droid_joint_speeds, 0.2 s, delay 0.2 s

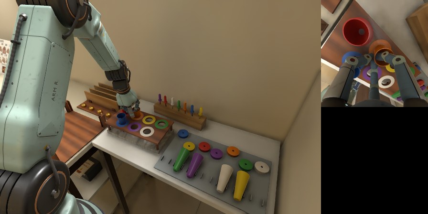R joints -29 27 112 -16 24 108, 430 236 99, 19 5 -98, 42 -91 4, 1, tips 0 -7 146, 9 5 145, -7 3 144. Torso joints 275. Base. Camera 11 -340 644, 59 55 -60, 65 -76 -5

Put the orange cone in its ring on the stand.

[0.00, 0.00, 0.00, 0.00, 0.00, 0.00, 0.94, 0.000, -0.018, 0.001, 0.011, 0.005, 0.000, -0.011, 0.005, 0.000, 0.000, 0.000, 0.000, 0.00]
